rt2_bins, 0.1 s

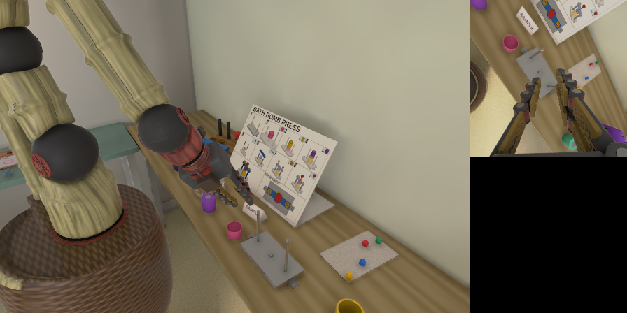R 290 -272 263, 57 -3 -82, 63 -62 46, 26. Base. Camera -83 -667 687, 59 64 -50, 72 -69 -3

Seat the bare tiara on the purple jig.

0 134 134 125 120 133 139 204 128 128 128
